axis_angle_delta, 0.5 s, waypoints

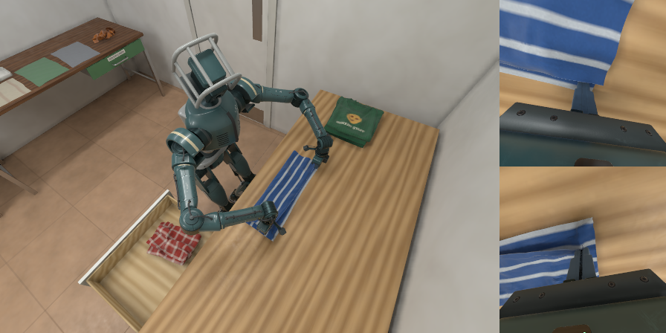R 474 -226 841, 0 0 -100, -1 -100 0, 2. L 520 253 814, 1 0 -100, 0 100 0, 0. Base. Camera 646 -567 1902, -34 46 -82, 83 55 -4

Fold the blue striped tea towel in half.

right position: 1.3 -0.7 0.8; rotation: 1.00 -0.05 0.01 7.2; gripper: 0.2
left position: 0.0 0.1 -0.7; rotation: -0.87 0.43 -0.24 0.1
base: 0.0 0.0 0.0
